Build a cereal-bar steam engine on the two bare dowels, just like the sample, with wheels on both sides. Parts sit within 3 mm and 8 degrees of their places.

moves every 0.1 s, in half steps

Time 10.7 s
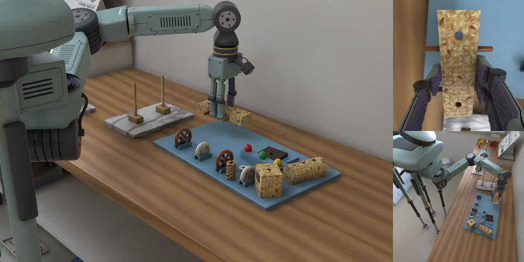C525 R521642597500600500437500422044e432589586

R483484503500466500500
R481484504501464502500
R482484506500464500500
R482482506500464500500
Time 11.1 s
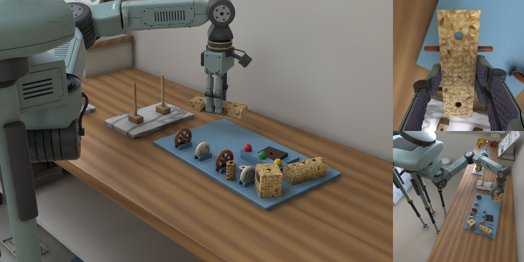C525 R517638598500600500461500408044e428585585

R481482504500464500500e487502501
R483482503500464500500e486510504
R483484503500464500500e486500499
R481484504500462500500e484486493
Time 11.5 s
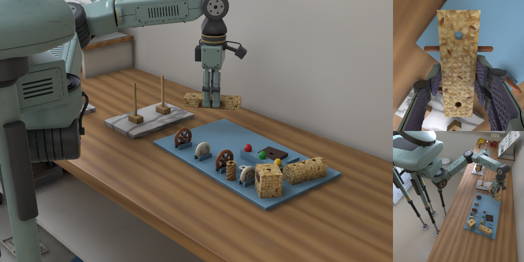C525 R513635598500600500488500401044e425585585

R481482504500464500500
R481482504498464501500
R483484503498464501500e488492495
R483484503501464502500e489506502
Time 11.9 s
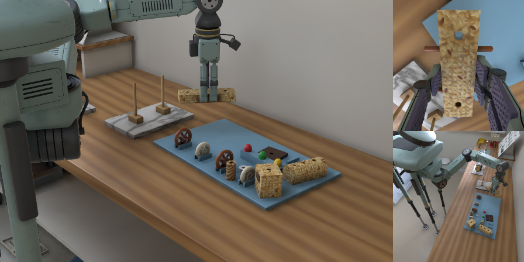C525 R509631599500600500516500401044e422582583

R483484503501464502500e488508503
R482484506500464500500
R481482504500464500500
R483482503500464500500
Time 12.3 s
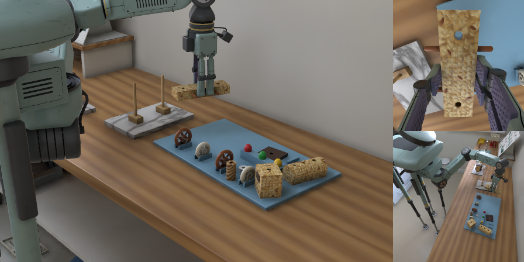C525 R505627600500600500542500409044e418581582

R483482503500464500500
R481484504500464500500e486490492
R484484505500468500500e489508502
R486486504500474500500e491514505
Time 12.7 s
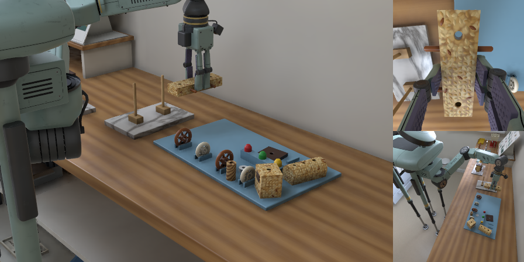C525 R502623601500600500564500423044e415580581

R481482504500480500500
R472474504500488500500
R471470505
R475476505
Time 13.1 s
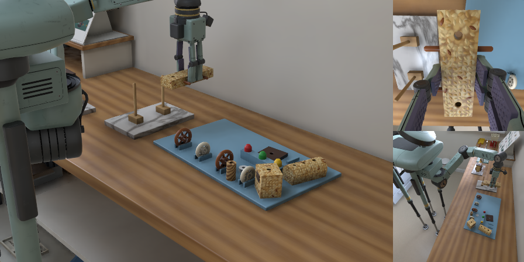C525 R496618602500600500569500428044e412579580

R484484505
hold
hold
hold
hold
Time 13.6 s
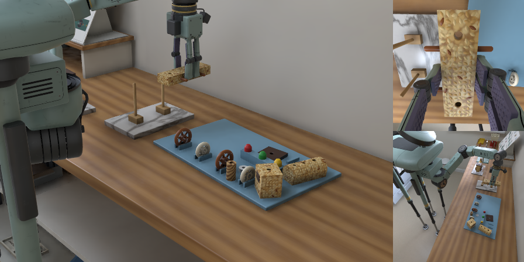C525 R495617602500600500569500428044e410578579

hold
R488500507
R474500515
R458500527
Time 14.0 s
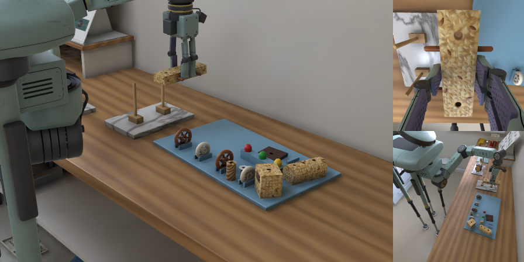C525 R491617605500600500569500428044e408579579

R445502537
R435502543
R432502542
R437502539
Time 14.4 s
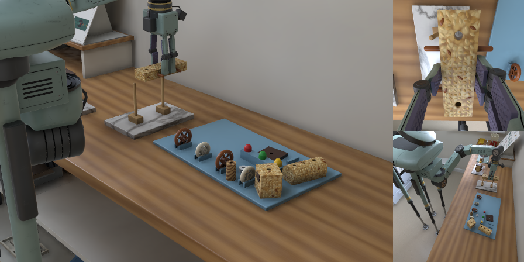C525 R477618614500600500569500428044e399581577

R448504535
R461510525501502502500
R472518516
R486522508
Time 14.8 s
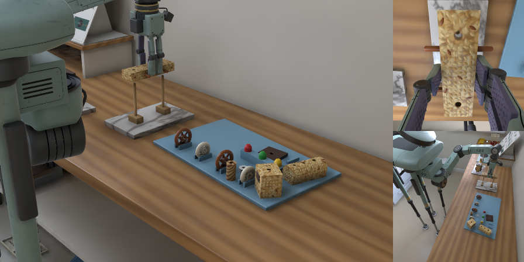C525 R469620618500600500569500427044e394584576

R497524502
R500524500
R501524502
R500530500
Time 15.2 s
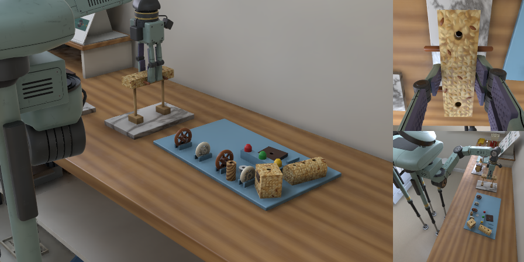C525 R469626619500600501569501427044e393586576

R502540499
R500546500
R500550500
R500550500
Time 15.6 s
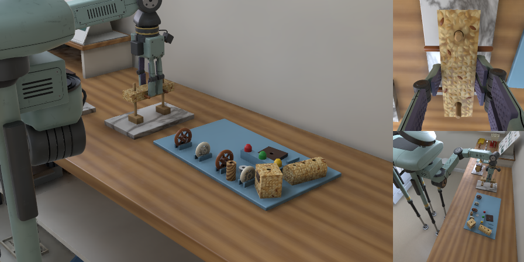C525 R469636619500600500569501427044e391591577

R500548500
R500546500
R500542500
R500530500
